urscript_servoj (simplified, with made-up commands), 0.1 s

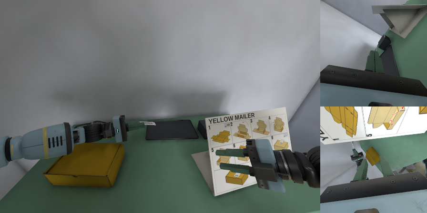R joints 85 73 -55 133 94 -40 94, 447 -162 192, 39 77 -51, -42 -34 -84, 34. L joints 113 54 -103 94 23 32 -15, 600 140 185, 36 -93 -1, -26 -9 -96, 0. Torso joints 405. Base. Camera 205 10 499, 88 10 -47, 11 -99 0
right: servoj([1.4892, 1.2678, -0.9593, 2.3242, 1.6485, -0.7033, 1.6373])
right: rq_move(176)
left: servoj([1.9664, 0.9416, -1.7992, 1.6422, 0.4051, 0.5505, -0.2642])
left: rq_move(255)
set_torso([0.405])
set_base([0.000, 0.000, 0.0000])

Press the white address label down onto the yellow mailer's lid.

right: servoj([1.4898, 1.2667, -0.9597, 2.3237, 1.6469, -0.7042, 1.6387])
left: servoj([1.9660, 0.9409, -1.7993, 1.6405, 0.4051, 0.5518, -0.2640])
set_base([-0.009, 0.033, 0.0324])
